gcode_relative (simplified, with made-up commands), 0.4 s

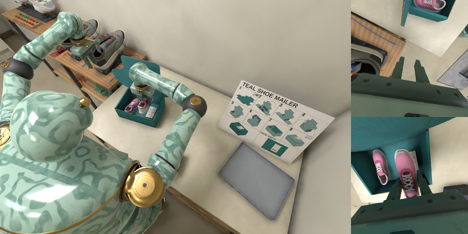R 517 -35 147, -1 1 -100, -2 -100 -1, 39. L 588 285 265, -1 0 -100, -100 2 1, 28. Base. Camera 70 -334 840, 50 15 -85, 30 -95 1

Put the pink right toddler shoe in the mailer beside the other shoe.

T1 G91 G1 X11.6 Y44.8 Z-1.2 A0.0 B0.0 C0.0 S30.5
T2 G91 G1 X0.1 Y0.4 Z-0.2
